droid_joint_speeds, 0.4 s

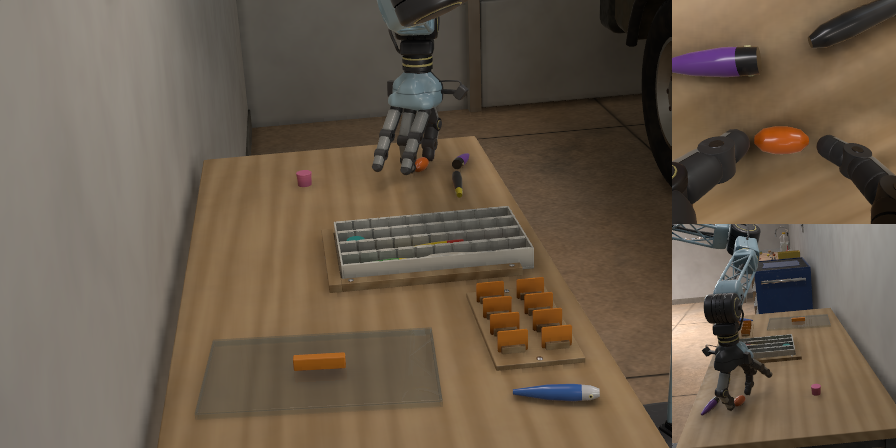R joints 13 105 -68 105 -68 -77 22, 321 -519 30, 5 4 -100, 82 56 6, 60, tips 0 -43 176, 30 124 157, 0 40 178, -30 125 157. Torso joints 810. Camera 1319 1208 723, -39 -84 -38, -89 45 -7

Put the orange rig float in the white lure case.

[0.00, 0.01, 0.02, -0.01, 0.01, 0.02, 0.00, 0.65, 0.000, 0.006, -0.001, 0.000, -0.004, 0.003, 0.000, -0.009, -0.001, 0.000, 0.000, 0.003, 0.000]
